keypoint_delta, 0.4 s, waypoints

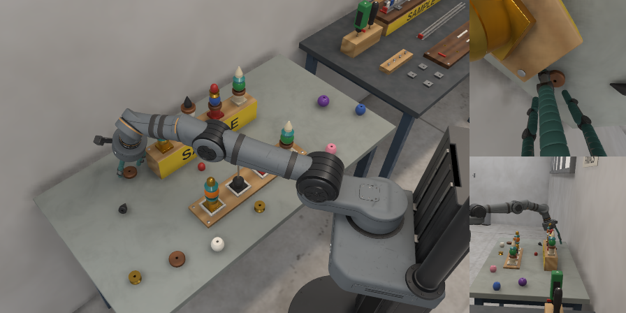R -363 1133 935, -28 92 29, 63 40 -67, 68. Base. Camera 2027, 0 76 65, 100 0 0

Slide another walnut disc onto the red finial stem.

R498518502500500500500500500 B500500500
